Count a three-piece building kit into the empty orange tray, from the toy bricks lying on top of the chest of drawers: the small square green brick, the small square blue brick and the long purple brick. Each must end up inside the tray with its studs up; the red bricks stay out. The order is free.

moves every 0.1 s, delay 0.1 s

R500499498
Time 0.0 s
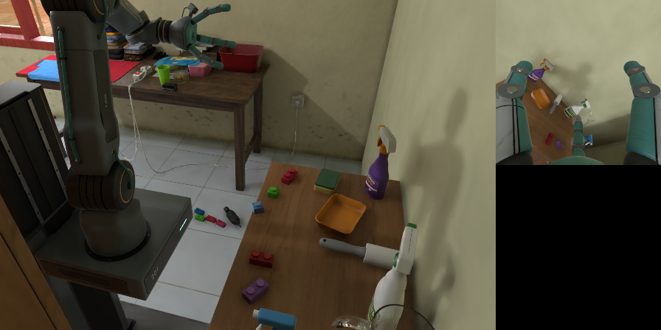C536 R486575490597507479484457411142t500418647i571541647m429541647e419537432

R500501499
R500504499e500505500
R501510499e500511500
R501515498e500517499
R501521498e500522500
R500526498e500525501
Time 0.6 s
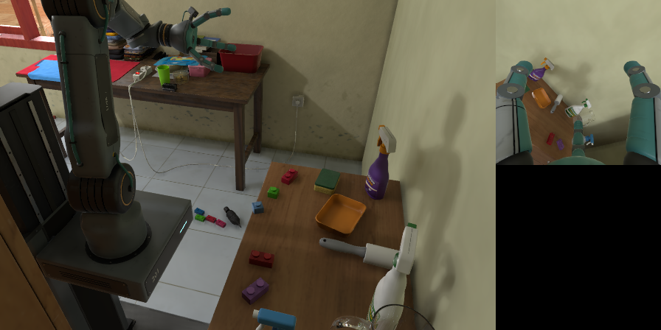C536 R486579490597507479484457411142t500418647i571541647m429541647e419542432

R500531499e500527503
R500530499e500527502
R501529499e500527501
R501526498e500527500
R501526498e500527500
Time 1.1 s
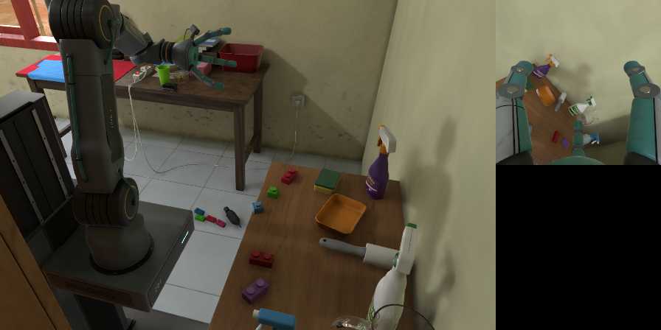C536 R486592490597507479484457411142t500418647i571541647m429541647e419553433

R500526498e500526500
R500525498e500526500
R500525499e500526500
R500524499e500526499
R500525499e500526500
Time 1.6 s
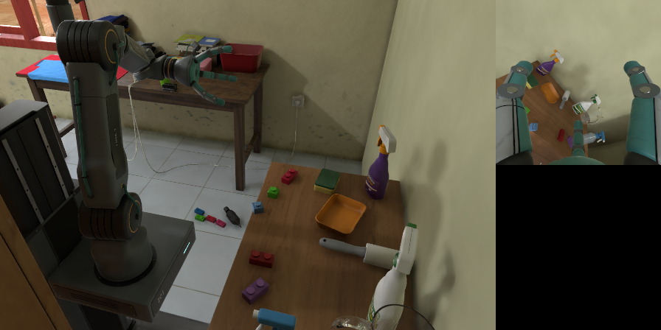C536 R486604490597507479484457411142t500418647i571541647m429541647e419565433

R501524498e500526499
R501525498e500526500
R501525498e500526500
R500526499e500526500
R500525499e500526500
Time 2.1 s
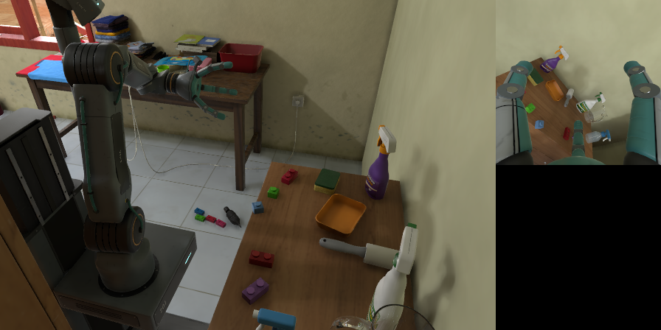C536 R486615490597507479484457411142t500418647i571541647m429541647e419576433

R500525499e500526500
R500524499e500526500
R500525498e500526500
R501525498e500526500
R501525498e500526500
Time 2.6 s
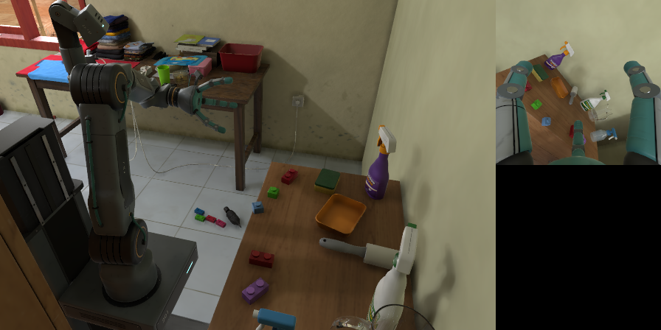C536 R486626490597507479484457411142t500418647i571541647m429541647e419587433

R501523499e500526499
R500519499e500526497
R500514499e500520497
hold
hold
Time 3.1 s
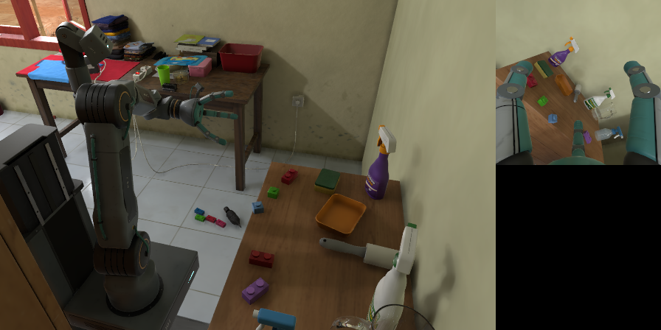C536 R486635490597507479484457411142t500418647i571541647m429541647e419597432

hold
hold
hold
R501504494497499502500t500508500i493496500m507496500
R502508488494498505500t500512500i490494500m510494500
R503512480491496509500t500511500i491495500m509495500
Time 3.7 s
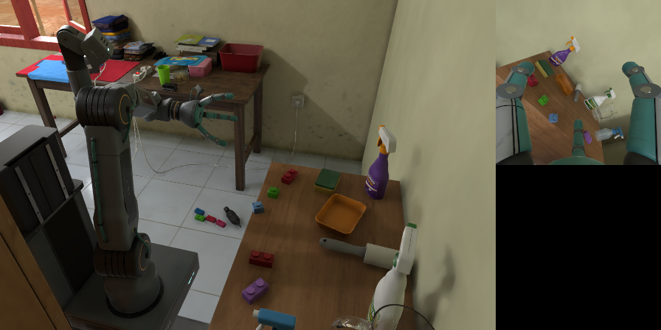C536 R486636489598508480486454413132t500426647i564537647m436537647e419596431

R504515476489495513500t500508499i491495499m509495499
R504516474488494516500t500506500i491495500m509495500
R505517474488493517500t500505500i491495500m509495500
R505516474490492518500t500506500i490494500m510494500
R505517474492491519500t500507500i490494500m510494500
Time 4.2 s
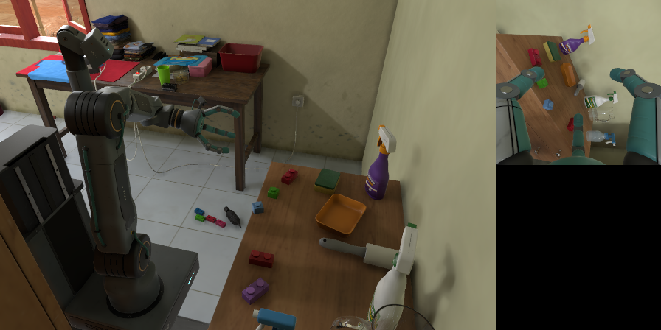C536 R488644479595526486505438421103t500437647i550529647m450529647e419594417

R505517474495491520500t500508500i490494500m510494500
R505517474496490520500t500508500i490494500m510494500
R506518473499490520500t500508500i495497500m505497500
R507519472500490520500t500508500i496498500m504498500
R508522469503490520500t500508500i496498500m504498500
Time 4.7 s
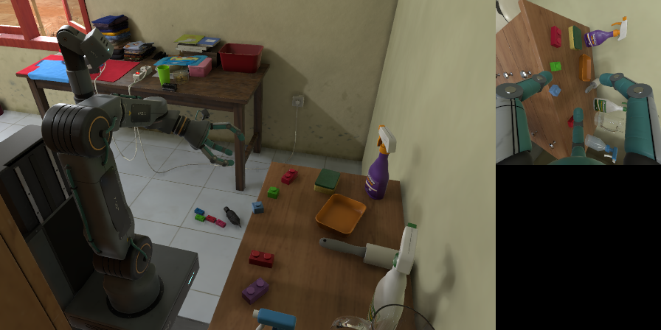C536 R490653468585553497534440428077t500450647i539522647m461522647e415594399

R509525467505491520500t500501500
R511530464508492518500t500504499i492495498m508495498
R513533464510494516500t500505500i499500500m501500500
R514534467510497513500i501501500
R515532473508500510500t500501500i501500500m499500500
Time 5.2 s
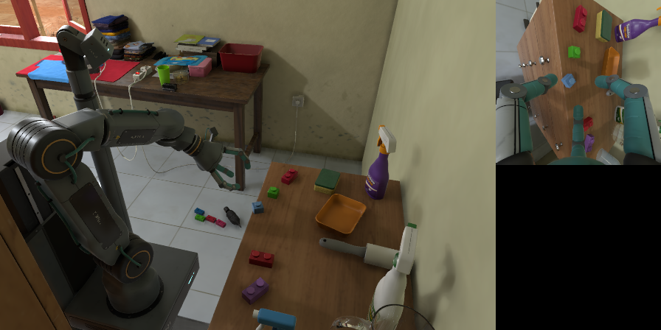C536 R494666453568572512555460427065t500458647i534520646m466520647e402596390

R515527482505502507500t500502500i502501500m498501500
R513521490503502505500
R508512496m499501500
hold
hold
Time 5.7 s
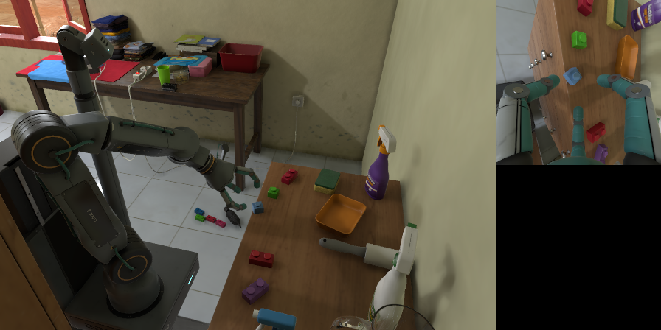C536 R498675449563576515557468424066t500459647i536520646m465520646e402595395

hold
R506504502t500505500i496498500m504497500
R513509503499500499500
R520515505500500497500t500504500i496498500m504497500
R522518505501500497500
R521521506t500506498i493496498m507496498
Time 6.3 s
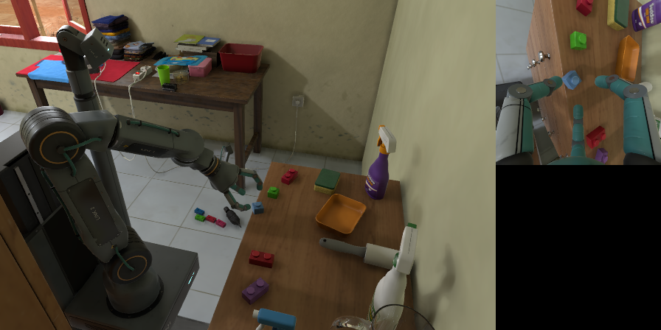C536 R503678450565575514556466424056t500464647i532518646m469518646e408594400

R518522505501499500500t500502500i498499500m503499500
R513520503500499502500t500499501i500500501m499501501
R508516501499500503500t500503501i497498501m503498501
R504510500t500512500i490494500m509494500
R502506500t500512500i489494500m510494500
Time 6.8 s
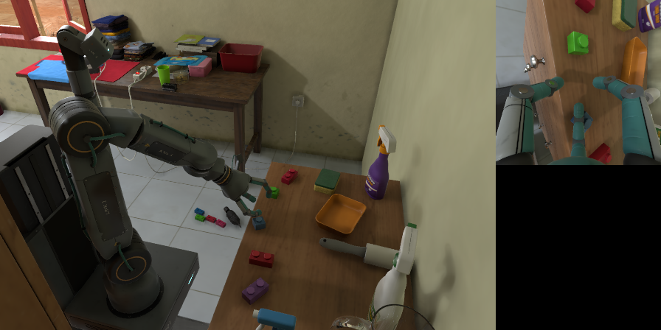C536 R509687452563576515557467424047t500469647i527516647m473515647e417593407

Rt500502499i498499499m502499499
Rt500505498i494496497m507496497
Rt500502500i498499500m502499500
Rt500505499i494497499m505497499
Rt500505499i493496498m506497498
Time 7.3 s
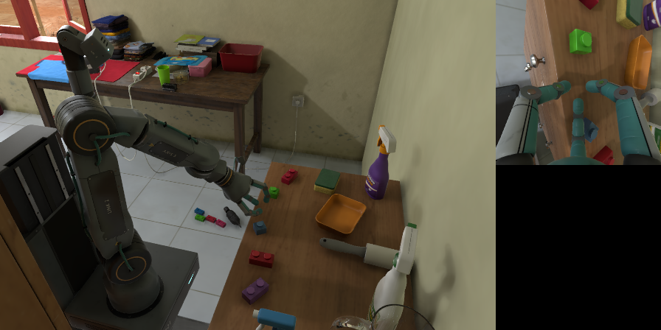C536 R509688452563576515557467424026t500479646i518511646m482510646e418593407

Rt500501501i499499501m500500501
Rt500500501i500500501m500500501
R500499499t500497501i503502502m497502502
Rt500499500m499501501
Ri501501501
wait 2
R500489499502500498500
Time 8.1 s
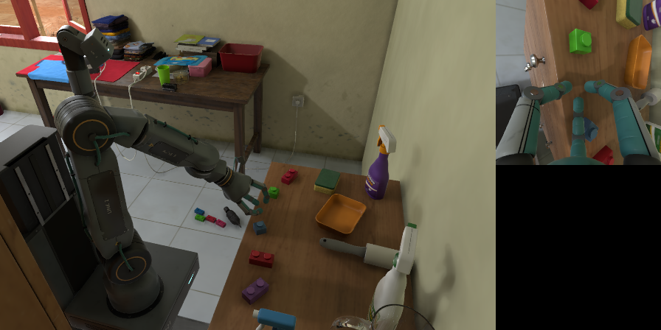C536 R509688452563576515557467424023t500480646i517510647m483510647e418593407

R500478498503499495500t500494500i506503500m494503500
R499468496503498494500t500485500i513507500m486508500
R497465493501497495500
R496468488499496497500i508505500
R494474484
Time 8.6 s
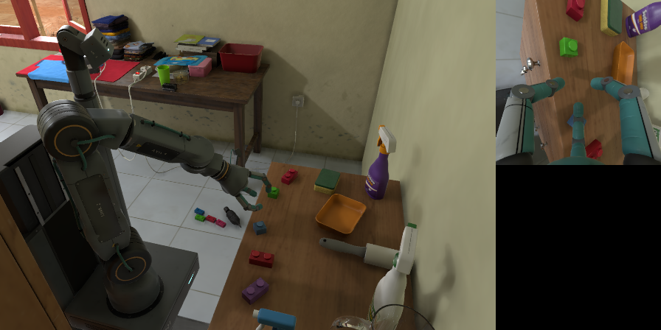C536 R509676450567571518557465425051t500466646i528517647m471517647e408594401

R493483480498497500500
R492488478498497501500
R492493477498497502500
R492496476498497502500
R491498476498498503500
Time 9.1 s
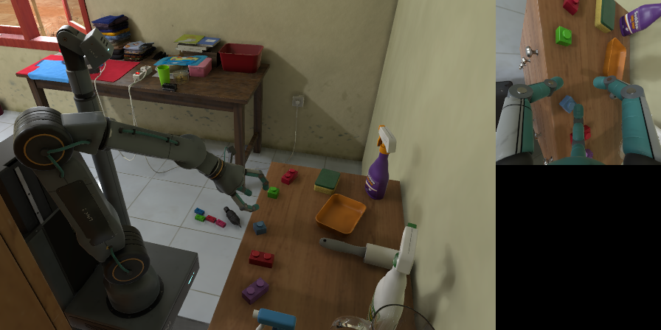C536 R505671441566573520561464429054t500465646i530518647m469518647e398596398

R491499475499498502500
R491501476500499502500
R492503477500499502500
R493504479500500502500
R494506481
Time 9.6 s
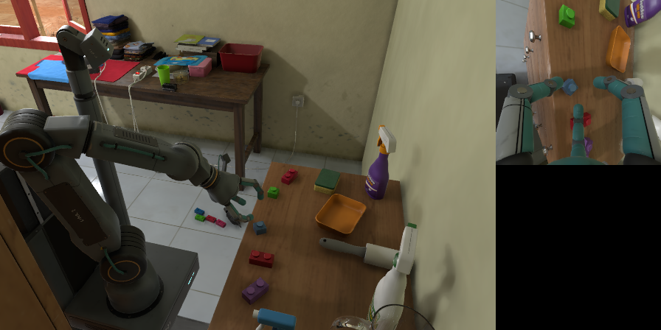C536 R501672431563575520563466430054t500465646i530518647m469518647e391597400

R495508485500500502500
R497509489500500503500
R499507494
hold
hold
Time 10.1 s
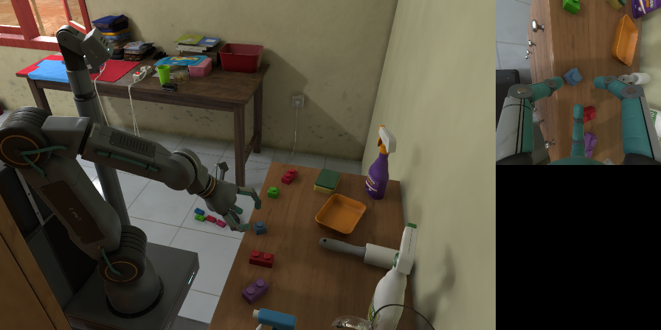C536 R500675427561577521564468430054t500465646i530518647m469518647e390597402

R500500499
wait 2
R509506502501500499500
R518513505501500498500
R526523508501501497500
R527527509
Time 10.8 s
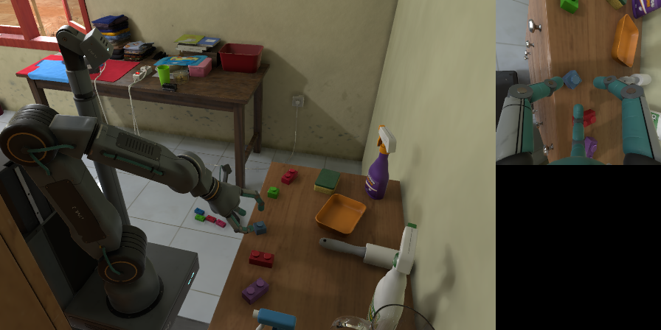C536 R504679428562575521563467430054t500465646i530518647m469518647e397596403

R521527507499501500500
R513522504499500502500t500505501i494496500m505497500
R506514502499500502500t500511501i489493500m510494500
Rt500512500i489493500m510494500
Rt500506500i495497500m510494500
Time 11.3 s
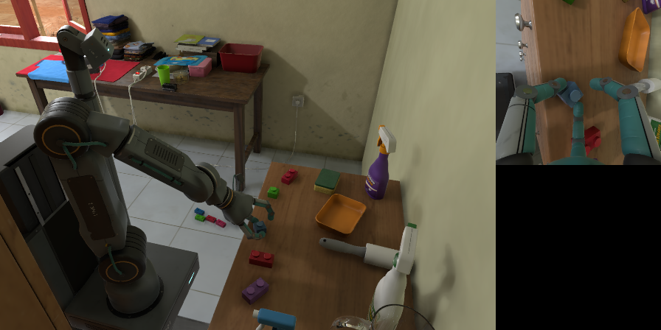C536 R510688430562576520563467429035t500475647i521512647m477513647e409594405

R500500500t500502499i498499499m501499499
Rt500505498i496498497m504496497
Rt500508497i492495496m507494496
Ri493496497
R500498499m507493497
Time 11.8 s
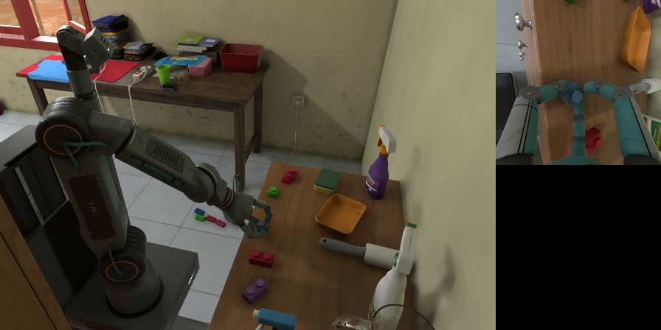C536 R510688431562576520563467430026t500477647i513508644m480514646e409594405

R503488500501500497500
R508476501502500495500m506492497
R523466505505503496500
R539462509507506501500
R553467514508510507500
